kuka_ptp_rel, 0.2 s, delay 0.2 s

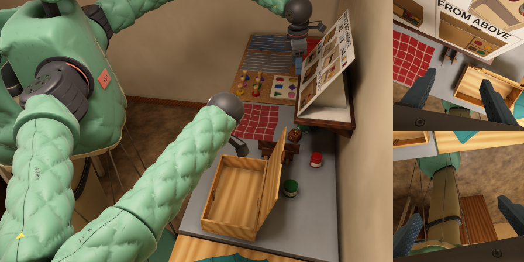R joints 108 80 -108 138 116 -95 -109, 419 -347 499, -41 11 -90, -22 -98 -1, 110. L joints 101 35 -102 98 -86 80 -127, 827 102 496, 8 -1 -100, -16 -99 0, 65. Torso joints 933. Base. Camera 451 -941 1129, -2 76 -65, 99 -6 -10

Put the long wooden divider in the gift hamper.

L: PTP_REL {A1 -2.01, A2 1.43, A3 -1.81, A4 2.28, A5 -3.16, A6 -2.69, A7 -0.31}
L: GRIP(60.0)
